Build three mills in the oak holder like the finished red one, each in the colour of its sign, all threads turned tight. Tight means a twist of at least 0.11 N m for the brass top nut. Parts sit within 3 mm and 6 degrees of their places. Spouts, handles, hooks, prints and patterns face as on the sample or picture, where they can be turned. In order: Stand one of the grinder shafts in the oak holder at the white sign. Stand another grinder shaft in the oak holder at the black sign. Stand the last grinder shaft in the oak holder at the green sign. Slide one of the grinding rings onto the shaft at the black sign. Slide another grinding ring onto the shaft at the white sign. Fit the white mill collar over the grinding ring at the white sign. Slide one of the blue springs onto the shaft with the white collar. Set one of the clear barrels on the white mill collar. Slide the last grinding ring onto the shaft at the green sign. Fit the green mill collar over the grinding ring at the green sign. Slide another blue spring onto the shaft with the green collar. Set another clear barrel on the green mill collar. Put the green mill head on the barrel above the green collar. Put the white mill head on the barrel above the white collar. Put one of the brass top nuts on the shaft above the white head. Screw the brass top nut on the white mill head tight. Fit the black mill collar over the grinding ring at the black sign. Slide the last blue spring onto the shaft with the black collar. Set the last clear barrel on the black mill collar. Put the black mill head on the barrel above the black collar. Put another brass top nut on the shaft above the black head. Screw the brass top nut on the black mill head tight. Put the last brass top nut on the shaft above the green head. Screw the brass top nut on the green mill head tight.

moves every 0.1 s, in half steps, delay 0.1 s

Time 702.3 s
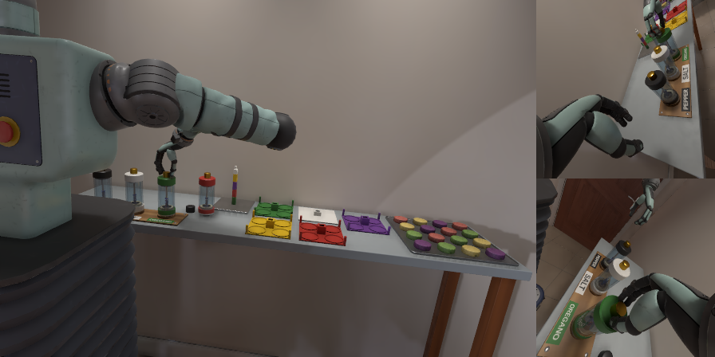C514 R424559485499600500412499547027t513520604i520559605m505560605e509515438 L332548492500600500428500431032t513483604i520438605m506438605e262474436

R499500496t500505500i500496500m500496500
R500500498500500498500m500496500
Rt500504500i500496500m500496500
Rt500504500i500496500m500496500
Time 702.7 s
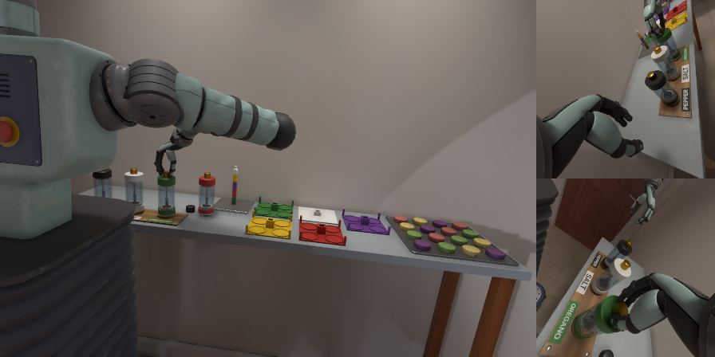C514 R424559485501600500412501547019t513524604i520555605m505556605e508515438 L332548492500600500428500431032t513483604i520438605m506438605e262474436

Rt500499500i500496500m500496500
Rt500501500i500501500m501500500
Rt500508498i499498499m500498499
Rt501517495i499495499m500495498
R500498498500504500500t502521492i498491497m499491496
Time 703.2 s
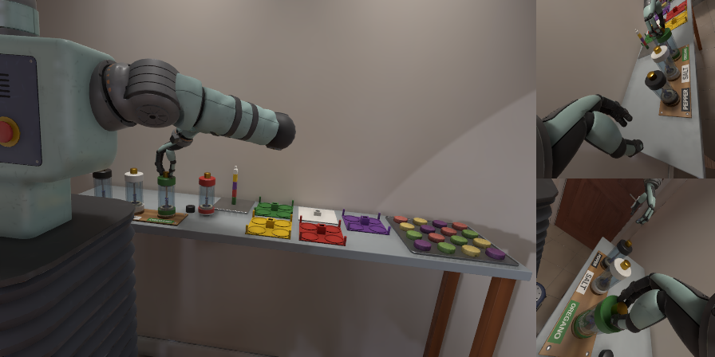C514 R424559485501600500412501547017t513524605i520554605m506554605e508515438 L332548492500600500428500431032t513483604i520438605m506438605e262474436

R500498498502518500500t502518493
R502498498502534500500t502518494i498490497m499490496
R501498496500544500500
R499496496500546500500
